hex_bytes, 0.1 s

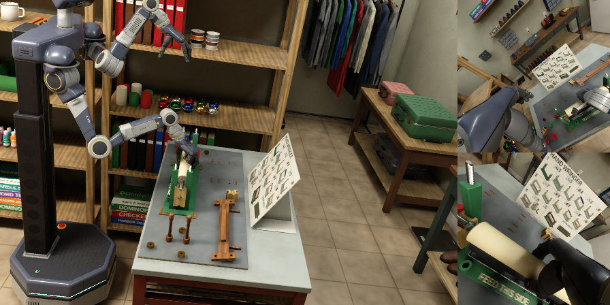R -56 980 1721, -13 99 0, 99 13 -1, 34, tips 13 23 124, 23 72 125, 5 72 125, -10 43 56, -22 42 51. L -156 558 1878, 0 100 0, -100 0 0, 96, tips 15 12 123, 21 -106 124, 4 -106 125, -13 -107 122, -28 -104 102. Base. Camera 1114, 7 46 89, 99 -14 0

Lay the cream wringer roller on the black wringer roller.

801801822800800800CE3800800800800800800800800800800800800800800800800800800800800800000800800800800800800800800800800800800800800800800800800
